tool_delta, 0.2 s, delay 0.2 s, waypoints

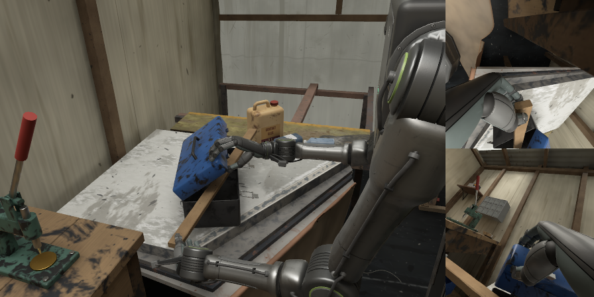R -47 652 1111, -83 51 -23, -53 -85 3, 40, tips 18 32 147, 25 90 149, 5 90 149, -15 91 145, -33 94 130. L -176 777 869, -27 0 96, 0 -100 0, 13, tips 18 -40 148, 25 -71 150, 5 -72 149, -15 -65 145, -33 -67 130. Camera 1505, -2 47 88, 100 5 0

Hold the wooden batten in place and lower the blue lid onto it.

R501453501476501493485t501510498i500494499m500496499r500498500l500499500 L500500500500500500487t501484495i499511496m500505498r500500500l500500500
